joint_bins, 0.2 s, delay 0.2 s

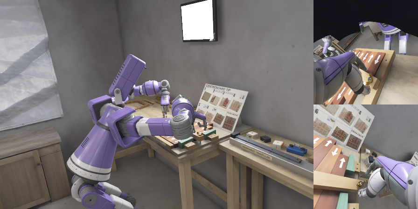R joints 134 67 -91 128 62 -90 81, 494 -260 113, 4 -2 -100, 93 -37 4, 33, tips 15 14 124, 15 80 126, 6 43 74, -10 40 66. L joints 128 41 -88 78 133 -94 -84, 499 143 112, -3 -3 -100, 58 82 -4, 32, tips 6 -14 123, 17 -78 125, 6 -44 75, -10 -40 66. Torso joints 357. Base. Camera -381 -1351 703, 46 84 -28, 86 -51 -10

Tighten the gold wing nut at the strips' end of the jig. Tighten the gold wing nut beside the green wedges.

140 149 143 128 165 133 75 87 128 128 128 128 128 128 128 128 128 128 128 128 149 153 123 161 130 144 171 85 128 128 128 128 128 128 128 128 128 128 128 128 127 128 128 128
